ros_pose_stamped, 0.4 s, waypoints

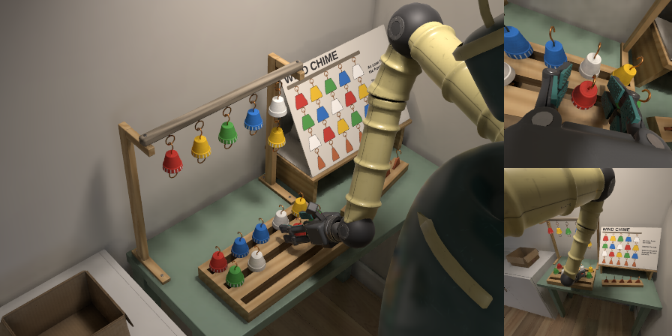R 690 -133 79, 81 13 -58, 15 -99 0, 63. Camera -308 685 1403, 63 -42 -66, -55 -83 1
pose: {position: {x: 0.6899, y: -0.1327, z: 0.0790}, orientation: {x: -0.885, y: -0.067, z: -0.459, w: 0.037}}
gripper: {position: 0.0630}

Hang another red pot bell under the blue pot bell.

pose: {position: {x: 0.6906, y: -0.1325, z: 0.0771}, orientation: {x: -0.887, y: -0.065, z: -0.457, w: 0.034}}
gripper: {position: 0.0360}
